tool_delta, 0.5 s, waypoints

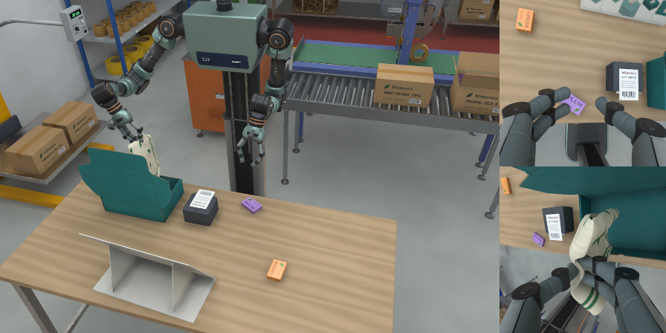R -505 971 1432, 44 89 -13, -85 46 26, 0, tips 0 -13 145, 12 2 146, -12 4 146. L -44 1008 1314, -24 91 -33, -94 -13 31, 31, tips 0 25 145, 12 -23 147, -12 -23 147. Base. Camera 1297, -2 62 78, 100 4 0

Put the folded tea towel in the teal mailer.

R535496532499499500500t500511496i500492496m500492496 L500499500t500500500i500500500m500499499 B500501500
